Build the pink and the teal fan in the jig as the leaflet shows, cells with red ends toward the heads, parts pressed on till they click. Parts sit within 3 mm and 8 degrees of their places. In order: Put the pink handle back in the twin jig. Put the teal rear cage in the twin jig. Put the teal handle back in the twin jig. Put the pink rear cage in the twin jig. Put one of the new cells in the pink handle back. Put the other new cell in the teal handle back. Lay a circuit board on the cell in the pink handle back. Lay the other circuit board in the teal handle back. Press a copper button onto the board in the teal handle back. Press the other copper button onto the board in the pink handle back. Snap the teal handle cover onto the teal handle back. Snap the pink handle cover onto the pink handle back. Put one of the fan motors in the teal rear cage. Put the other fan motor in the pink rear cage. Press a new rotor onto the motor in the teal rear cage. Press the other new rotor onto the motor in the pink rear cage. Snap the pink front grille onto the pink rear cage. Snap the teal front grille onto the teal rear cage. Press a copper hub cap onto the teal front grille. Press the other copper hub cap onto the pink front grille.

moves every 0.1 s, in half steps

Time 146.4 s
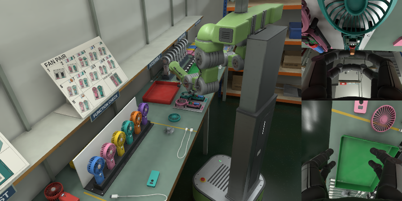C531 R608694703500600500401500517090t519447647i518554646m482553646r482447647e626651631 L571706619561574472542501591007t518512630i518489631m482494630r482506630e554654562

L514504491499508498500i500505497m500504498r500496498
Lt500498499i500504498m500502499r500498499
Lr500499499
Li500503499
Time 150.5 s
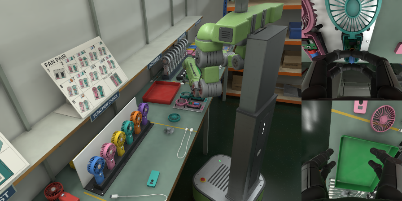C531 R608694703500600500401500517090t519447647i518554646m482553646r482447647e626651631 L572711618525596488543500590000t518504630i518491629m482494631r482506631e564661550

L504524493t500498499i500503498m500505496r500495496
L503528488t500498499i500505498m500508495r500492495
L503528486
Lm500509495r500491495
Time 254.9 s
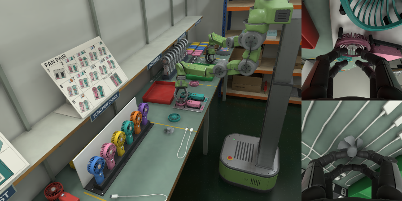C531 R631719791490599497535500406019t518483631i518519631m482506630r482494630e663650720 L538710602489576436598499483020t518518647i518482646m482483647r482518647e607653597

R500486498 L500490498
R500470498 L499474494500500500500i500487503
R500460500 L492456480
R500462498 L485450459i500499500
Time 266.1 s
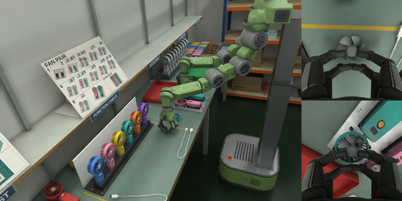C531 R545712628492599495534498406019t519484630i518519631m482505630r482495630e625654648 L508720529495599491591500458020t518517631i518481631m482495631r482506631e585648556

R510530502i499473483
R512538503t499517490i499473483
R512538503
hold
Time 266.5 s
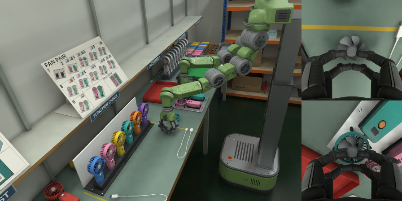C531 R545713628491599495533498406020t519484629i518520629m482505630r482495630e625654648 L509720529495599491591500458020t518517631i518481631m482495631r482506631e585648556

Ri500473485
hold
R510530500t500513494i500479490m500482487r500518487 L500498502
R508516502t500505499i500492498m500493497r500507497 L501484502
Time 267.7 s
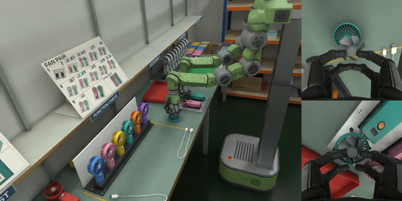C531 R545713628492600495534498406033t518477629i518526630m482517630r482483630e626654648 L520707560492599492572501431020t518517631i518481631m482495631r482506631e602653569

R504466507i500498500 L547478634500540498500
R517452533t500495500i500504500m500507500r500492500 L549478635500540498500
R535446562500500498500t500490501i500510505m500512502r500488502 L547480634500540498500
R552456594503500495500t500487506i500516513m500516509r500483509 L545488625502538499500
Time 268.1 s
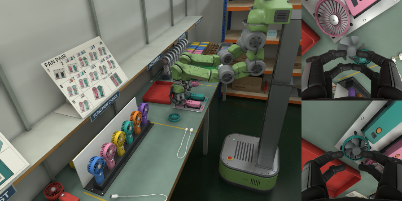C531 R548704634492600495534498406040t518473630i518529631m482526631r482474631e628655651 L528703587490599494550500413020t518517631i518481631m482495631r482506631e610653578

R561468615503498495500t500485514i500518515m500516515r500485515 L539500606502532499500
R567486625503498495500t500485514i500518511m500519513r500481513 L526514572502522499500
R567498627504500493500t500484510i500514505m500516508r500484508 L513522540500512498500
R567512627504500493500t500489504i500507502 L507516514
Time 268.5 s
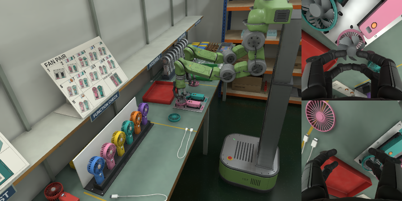C531 R561700658495600497534499406081t518454646i518551646m482548646r482452646e638659661 L534705602490599496535500406020t518517631i518481631m482495631r482506631e613654582

R566524622504500493500i500502500r500495501 L503506505502502500500
R560538611506500493500t500497499e544512533 Le500504500
R552546594
R535546562503500497500
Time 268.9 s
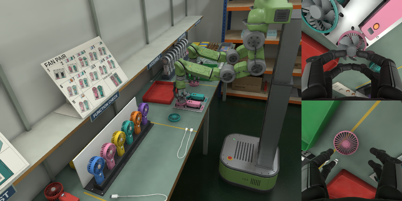C531 R572707680498600499534500406090t518447647i518553647m482553647r482447647e647662668 L534705603490599497534500406020t518517631i518481631m482495631r482506631e613655582

R519540531
R508524510
hold
hold
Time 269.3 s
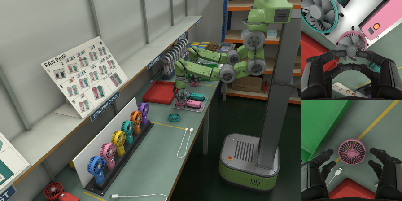C531 R575712684499600499534500406090t518447646i518553647m482553647r482447647e649664669 L534706603490599497534500406020t518517631i518481631m482495631r482506631e613655582

hold
R502498500
hold
L502506499498500500500
L501518496
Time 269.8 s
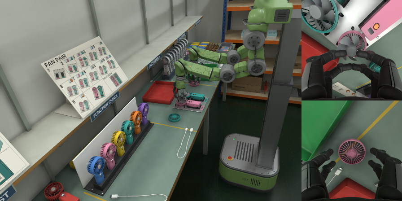C531 R575712684499600499534500406090t518447646i518553647m482553647r482447647e649664669 L534706603490599496534500406020t518517631i518481631m482495631r482506631e613655582

L501524496496500499500
L501526496
L500522500
L502520499
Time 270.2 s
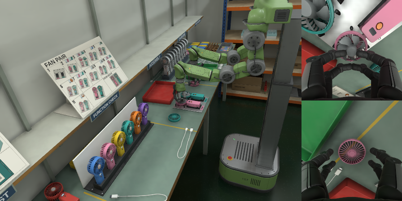C531 R574712684499600500534500406090t518447646i518553647m482553647r482447647e649664669 L534711602491599495534498406019t518517631i518481631m482495631r482506631e613657582

L502512500
hold
hold
hold
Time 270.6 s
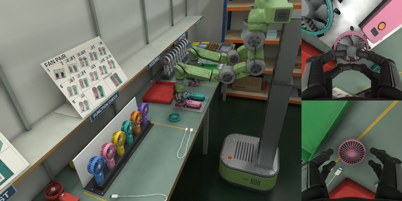C531 R575712684499600499534500406090t518447646i518553647m482553647r482447647e649664669 L534712602491599495534498406020t518517631i518481631m482495631r482506631e612657582

Lt500493496i500511495m500510494r500489494
L504506499t500488493i500519490m500517488r500482488
L504512499t500483489i500526484m500524481r500476481
L507518497
L509528498t500482489i500527484r500476481
L509536496i500527484m500525480
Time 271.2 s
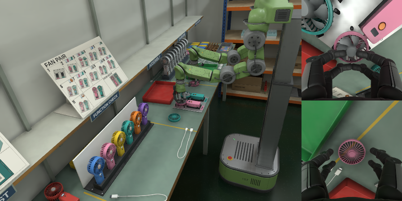C531 R575712684499600499534500406090t518447646i518553647m482553647r482447647e649664669 L534713602490599495534499406020t518516630i518480630m482495631r482506631e613657582

hold
hold
L509532498
hold
R498502500 L509530498t500486494i500521490m500520486r500480486
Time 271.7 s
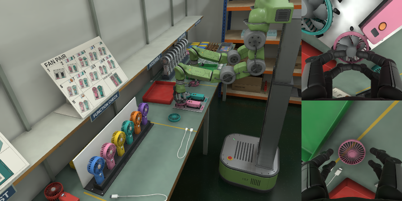C531 R575712685499600499534500406090t518447646i518553647m482553647r482447647e649664669 L534713602490599496534499406020t518516629i518480629m482495631r482506631e612657582

R498514500 L506514499t500495498i500508498m500507496r500493496
R499526498502500499500 L502500500t500501500i500501501m500500501r500500501
R500532498 L502498500t500502500i500499501m500499500r500501500
R502530499 Lt500502500i500498501m500498500r500502500
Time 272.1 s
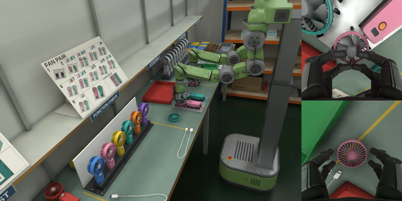C531 R574717684500600500534500406090t518447646i518553647m482553647r482447647e649665669 L533713603492600495534498406021t518517629i518481629m482494632r482507632e612657582

R504518499 Lt500503500i500496500m500498499r500502499
Lt500506501i500494500m500493499r500507499
Li500491500m500486499r500514499
R502500500t500504500i500497500m500498500r500502500 L502498500t500503501i500495501m500486500
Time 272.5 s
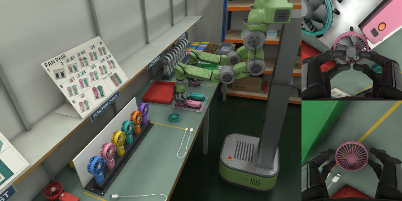C531 R575719684500600501534501406090t518447646i518553647m482553647r482447647e650666668 L534713602491599495534498406030t518522630i518476630m482490631r482511631e613657582

Rt500510500i500491500m500493500r500508500 Lt500499501i500499501
Rt500512495i500488496m500489497r500512496
Rt500509495i500488493m500489495r500512494 Li500502500
Rt500503497i500494496r500505497
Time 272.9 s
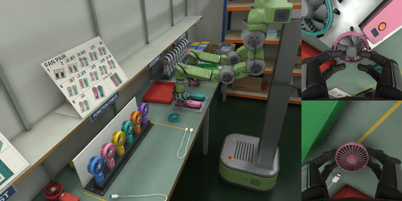C531 R575720684500600500534501406072t518456643i518545643m482546645r482456644e650666668 L534713603491599495534498406032t518522631i518474631m482478631r482522630e613657582

Rt500500504i500489501m500490502r500511501
Rt500513503i500473499m500473500r500528498
Rt500527498i500458491m500458493r500544489
Rt500531495i500456487m500455488r500549485
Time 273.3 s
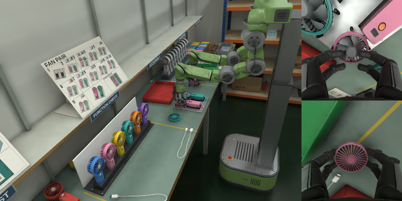C531 R575719684500600501534501406068t519456646i518541645m482542646r482455645e650666668 L534713602491599495534498406031t518522631i518474630m482478631r482522630e613657582

Rt500530494i500457486m500457487
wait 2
R502486500 L502486499
R503472497 L501472496t500504500i500496500m500496500r500504500
R509458478500498500500 L495456478500500498500t500510500i500491504m500491500r500509500
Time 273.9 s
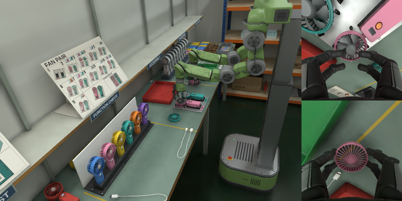C531 R575716684500600501534501406068t519457646i518541645m482542646r482456645e650666668 L534710602491599495534498406035t518524631i518473630m482476631r482524630e613656582

R517450455500496500500 L486450454501500496500t500513505i500486512m500486506r500514507
R528446424500494500500e507496489 L475456422503500495500t500514510i500483515m500483513r500517514e470484481
R536448406500492500500 L468470398504500493500t500516515i500482512m500482515r500518515e459488472
R537454402499490498500 L463494385504500491500t500516511i500484506m500483510r500517510
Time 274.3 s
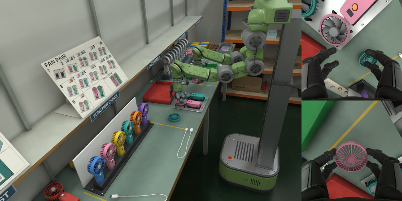C531 R580705668499600501539501408068t519457646i518541645m482542646r482456645e654665664 L528702585495600497534499406075t518543644i518452646m482455645r482545645e608653578

R533460413499492498500 L463512387504500491500t500512506i500491502m500489504r500511504
R523472438499494498500 L469534404504500493500t500506501i500497500
R515482462 L476542427503500497500t500503500i500501500
R508490483 L488542456500500498500
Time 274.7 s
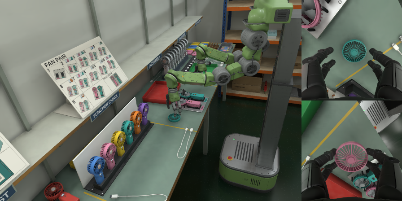C531 R584700657500600501542501409068t519457646i518541645m482542646r482456645e657662660 L522709567501600501534500406089t518552647i518446647m482447647r482553647e599652570

L496532481t500502500
L501518496
R504500501
hold
hold
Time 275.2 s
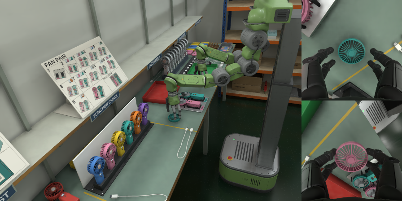C531 R585700656500600500542500409068t519457646i518541645m482542646r482456645e658662660 L521712565501600500534500406090t518553647i518447647m482447647r482553647e598654569

hold
hold
L504512501
L503526503
L503536503
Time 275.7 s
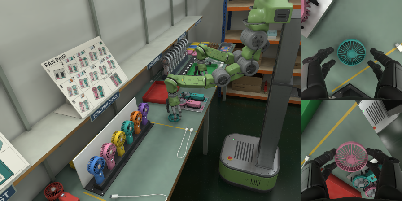C531 R585700656501600500542500409068t519457646i518541645m482542646r482456645e657662660 L522715565501600500534500406090t518553647i518447647m482447647r482553647e598655570

L502532500
L504520501
hold
hold
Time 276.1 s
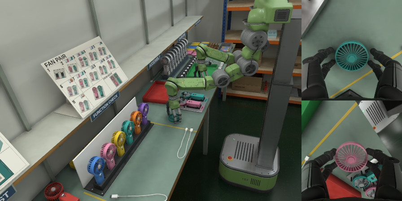C531 R584700656501600500542500409068t519457646i518541645m482542646r482456645e657662660 L522720566501600500534500406090t518553647i518447647m482447647r482553647e598656570

L502498500t500497500i500502500m500502500r500498500
Lt500491500i500507500m500508500r500493500
Lt500488495i500511496m500511496r500489496
Li500511494m500512493r500489494
Rt499529493i501457487m501457487r501548485 Lt500498497i500507496m500503499r500495497
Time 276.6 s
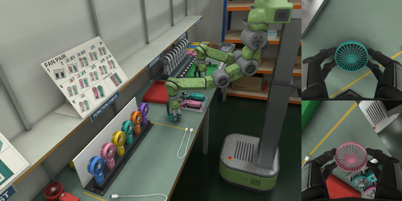C531 R584700656501600500542500409068t519457646i518541645m482542646r482456645e657662660 L522720565501600500534500406074t518545643i518454644m482455644r482545644e598656570

Ri501457487m501457487r501548485 Lt500499503i500512501m500511501r500490501
Ri501457487m501457487r501548485 Lt500486503i500528499m500528499r500472499
Ri501456486m501456487r501548485 Lt500473498i500543491m500544489r500456490
Ri501456486m501456487r501548485 Lt500468494i500545487m500544487r500451485
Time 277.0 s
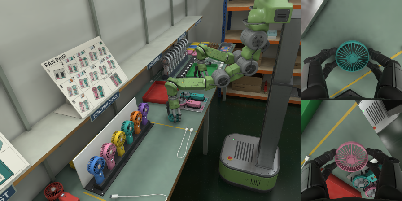C531 R585700656501600500542500409068t519457646i518541645m482542646r482456645e657662660 L522720566501600500534500406072t519546646i518458645m482459645r482545645e598656570

Ri501456486m501456487r501548485 Lt500468494
Ri501456486m501456487r501548485
Ri501456486m501456487r501548485 Lr500452485
Ri501456486m501456487r501548485
Ri501456486m501456487r501548485 L504496501
Ri501456486m501456487r501548485 L504484501
Ri501456486m501456487r501548485 L505468505
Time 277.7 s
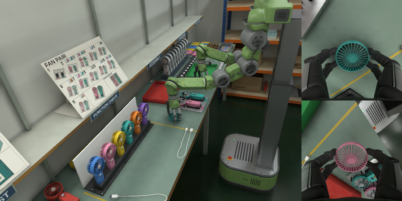C531 R584700656501600500542500409068t519457646i518541645m482542646r482456645e657662660 L522719566501600500534500406071t519545646i518458645m482459645r482544645e599656570

Ri501456486m502456487r501548485 L513450526500502500500
Ri501456486m502456487r501548485 L523438551500506500500
Ri501456486m502456487r501548485 L537436579500510500500
Ri502456486m502456487r502548485 L547442599500512500500
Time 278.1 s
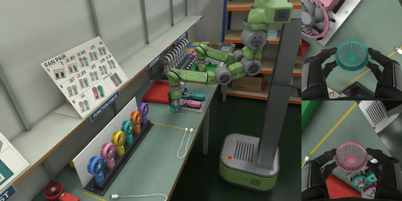C531 R584700656501600500542500409068t519457646i518541645m482542646r482456645e657662660 L527707577500600500529500404071t519545646i518458645m482459645r482544645e603653573

Ri502456486m502456487r502548485 L552452613500514498500
Ri502456486m502456487r502548485 L553462617500514498500
Ri502456486m502456487r502548485 L554470620500514498500
Ri502456486m502456487r502548485 L554478620500514498500
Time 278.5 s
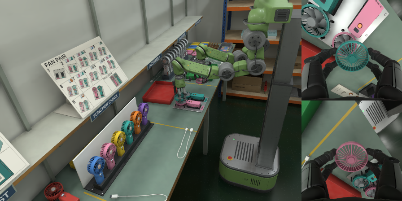C531 R585700656501600500542500409068t519457646i518541645m482542646r482456645e657662660 L537699601500600499520499402071t519545646i518458645m482459645r482544645e610650580

Ri502456486m502456487r502548485 L556488620500514498500
Ri502456487m502456487r502548485 L556498620502514500500e517502535
Ri502456487m502456487r502548485 L551512608502512500500e513508532
Ri502456487m502456487r502548485e498500500 L543524590502510500500e508514527
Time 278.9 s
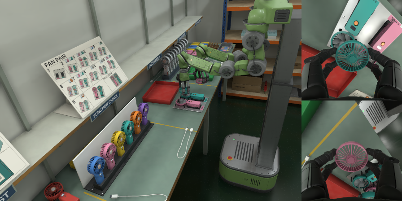C531 R585700657501600500542500409068t519457646i518541645m482542646r482456645e657662660 L547700623500600499511499401071t519545646i518458645m482459645r482544645e614650587

Ri502456486m502456487r502548485 L528530558502508499500
Ri502456486m502456487r502548485 L514528528
Ri502456486m502456487r502548485 L506518508i501544487m501543487r501452485
Ri502456486m502456487r502548485 L504506501i501544487m501543487r501452485
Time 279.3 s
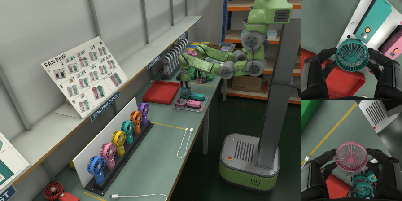C531 R585700657501600500542500409068t519457646i518541645m482542646r482456645e657662660 L550705629500600500509500400071t519545646i518458645m482459645r482544645e615652589

Ri502456486m502456487r502548485 Li501544487m501543487r501452485
Ri502456486m502456487r502548485 Li501544487m501543487r501452485
Ri502456486m502456487r502548485 L502500500i501545487m501543487r501452485
Ri502456486m502456487r502548485 L500510500499500498500i502545487m502543487r502452485
Ri502456486m502456487r502548485 L498520500497500495500i502545487m502543487r502452485
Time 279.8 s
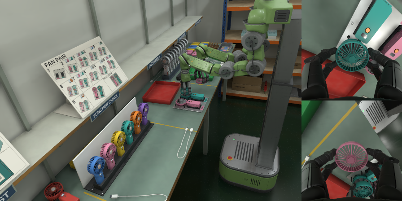C531 R585700657501600500542500409068t519457646i518541645m482542646r482456645e657662660 L550706629501600500509500400071t519545646i518458645m482459645r482544645e615653589

Rt499529493i502456486m502456487r502548485 L498524501497500495500i502545486m502543487r502452485
Ri502456486m502456487r502548485 L500526500i502545486m502543487r502452485
Ri502456486m502456487r502548485 L502524500498500500500i502545486m502543487r502452485
Ri502456487m502456487r502548486 L507524497i502545486m502543487r502452485
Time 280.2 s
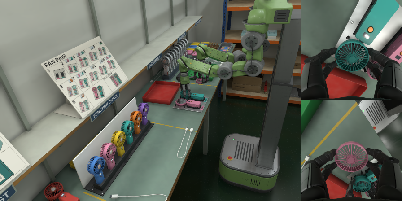C531 R584700657501600500542500409068t519457646i518541645m482542646r482456645e657662660 L549711629504600498509498400071t519545646i518458645m482459645r482544645e613654590

Ri502456487m502456487r502548486 L507526497i502545486m502543487r502452485
Ri502456486m502456487r502548486 L507534496i502545486m502543487r502452485
Ri502456486m502456487r502548485 L507534496t499470495i500546486m500544486
Ri502456486m502456487r502548485 L507532496
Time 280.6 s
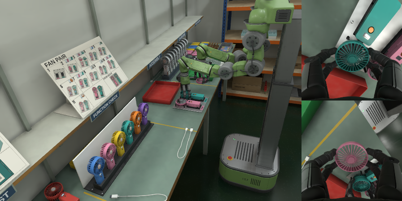C531 R585700656500600500542500409068t519457646i518542645m482542646r482456645e657662660 L550711629502600498509498400071t520545646i518458645m482459645r482544645e613654590

Ri502456486m502456487r502548485
Ri502456487m502456487r502548486
Ri502456487m502456487r502548486 L507530496t499477497i500535492m500535492r500463492
Ri502456487m502456487r502548486 L505516497t500492500i500513499m500512499r500487499
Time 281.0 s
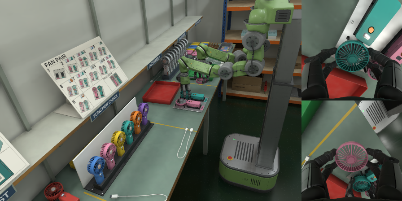C531 R585700656500600500542500409068t519457646i518542645m482542646r482456645e657662660 L550711629502600498509498400071t520545646i518458645m482459645r482544645e613654590

Ri502456486m502456487r502548485 L500500498t500501500i500500501m500500501r500500501
Ri502456486m502456487r502548485 L500498500i500499502m500499502r500501502
Ri502456486m502456487r502548485 Lt500501500i500499501m500499501r500501501
Ri502456487m502456487r502548486 Lt500501500i500499501m500498501r500501500
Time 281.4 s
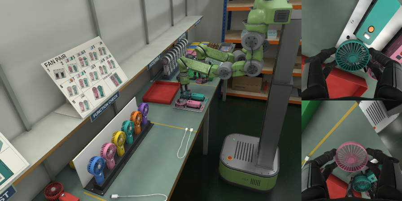C531 R584700657501600500542500409068t519457646i518542645m482542646r482456645e657662660 L549711629504600497509497400077t520548646i518455646m482457646r482547647e613654590

Ri502456487m502456487r502548486 Lt500504501i500496501m500495501r500504500
Ri502456487m502456487r502548486 Lt499504500i500494500m500494500
Ri502456487m502456487r502548485 L502496500t499502500i500496500
Ri502456487m502456487r502548485 L502484500r500501500
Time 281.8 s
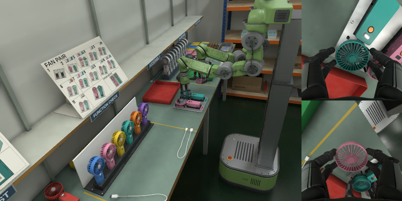C531 R585700657501600500542500409068t519457646i518542645m482542646r482456645e657662660 L549711629503600498509497400085t519551646i518450647m482451647r482550647e613653590

Ri502456487m502456487r502548485 L502470499t499499500
Ri502456487m502456487r502548486 L503460488
Ri502456487m502456487r502548486 L502460474t500495500i500502500m500503500r500497500
Ri502456487m502456487r502548485 L500466440t500490496i500508497m500509496r500492497
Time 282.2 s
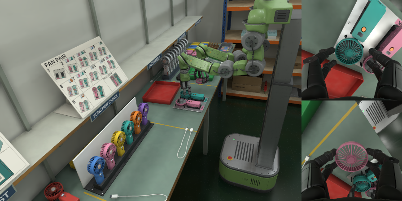C531 R585700657501600500542500409068t519457646i518542645m482542646r482456645e657662660 L549703626503600498508498400081t518548646i518451647m482452646r482549647e613651589

Ri502456487m502456487r502548485 L500478412t500488492i500512492m500512491r500488492
Ri502456487m502456487r502548485 L504486396500500500500t500491492i500513488m500513487r500487488
Ri502456487m502456487r502548485 L505490399500500502500t500492490i500512487m500512488r500487487
Ri502456487m502456487r502548485 L508492422t500490491i500511491m500511492r500489491
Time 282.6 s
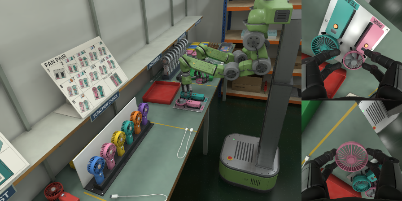C531 R585700656501600500542500409068t519457646i518542645m482542646r482456645e657662660 L550700606502600499509498400051t518535635i518468634m482469633r482532633e619651581

Ri502456487m502456487r502548485 L508496450i500510495m500510496r500490495
Ri502456487m502456487r502548485 L505498477i500508499m500506499r500493499
Ri502456487m502456487r502548485 Lt500497499i500505499m500504499
Ri502456487m502456487r502548485 Lt500497500m500502500
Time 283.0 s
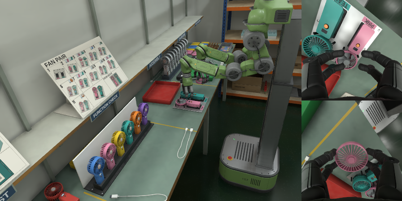C531 R585700657501600500542500409068t519457646i518542645m482542646r482456645e657662660 L550700601502600498508498400035t518528631i518476631m482476630r482524631e621651579

Ri502456487m502456487r502548485 Lt500504502i500502499r500498499
Ri502456487m502456487r502548485 Lt500496500i500501500r500499499
Ri502456487m502456487r502548485 B501505497
Ri502456487m502456487r502548485 B503514491
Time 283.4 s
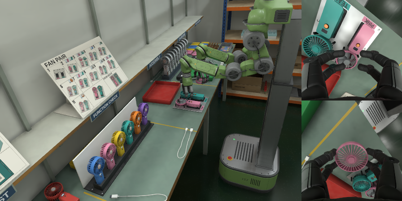C531 R585700656500600500541500409068t519457646i518542645m482542646r482456645e657662660 L550700601502600498508497400031t518524631i518478630m482477631r482523630e621651579

Ri502456487m503456487r502548485 B506525485
Ri502456487m503456487r502548485 B508535479
Ri502456487m503456487r502548485 Li500499500 B510544474
Ri502456487m503456487r502548485 B512551469
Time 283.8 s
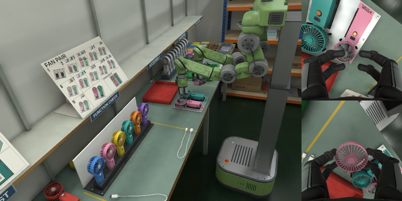C531 R578700650500600500535500407068t519457646i518542645m482542646r482456645e651662650 L540700598502600498502497400030t518523631i518477630m482477631r482523630e611651572

Ri502456487m503456487r502548485 B514557466
Ri502456487m503456487r502548485 B516561463
Ri503456487m503456487r502548485 B517564462
Ri503456487m503456487r503548485 B517564462
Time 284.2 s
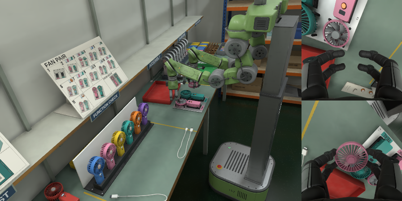C531 R568700642500600500527500404068t519457646i518542645m482542646r482456645e640662634 L525700593502600497492498400030t518523631i518477631m482477631r482523630e591651560

Ri503456487m503456487r503548486 B516564462
Ri503456487m503456487r503548486 B515560463
Ri503456487m503456487r503548485 B514556466
Ri503456487m503456487r503548485 B512550470
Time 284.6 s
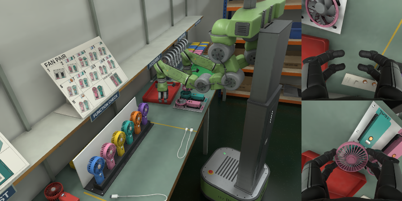C531 R553700633501600500515500401068t519457646i518542645m482542646r482456645e626662619 L505700590502600497481498402030t518523631i518477631m482477631r482523630e570651550

Ri503456487m503456487r503548485 B510542475
Ri503456487m503456487r503548486 B508534480
Ri503456487m503456487r503548486 B506525485
Ri503456487m503456487r503548485 B503514491
